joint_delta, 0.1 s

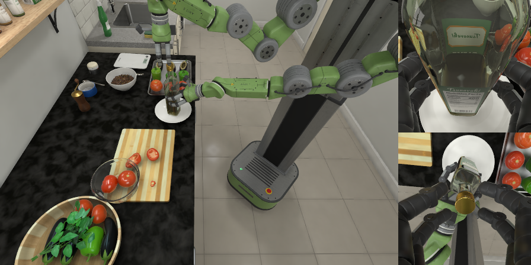R joints 36 31 85 2 72 -161 164, 496 -501 328, 0 0 -100, -62 -79 0, 35, tips 18 -26 146, 18 24 145, -18 25 145, -18 -25 145. L joints -59 41 20 18 19 -19 79, 480 -491 127, 40 -79 -45, -89 -45 0, 54, tips 18 35 146, 18 -35 146, -18 -35 146, -18 36 146. Torso joints 774. Camera 940 114 791, -46 -41 -79, -70 71 4

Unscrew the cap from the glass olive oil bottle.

R499442538517493508493505t500498501i500504502m500504501r500496501 L502524476494508503489485t500473491i500539486m500539485r500460485
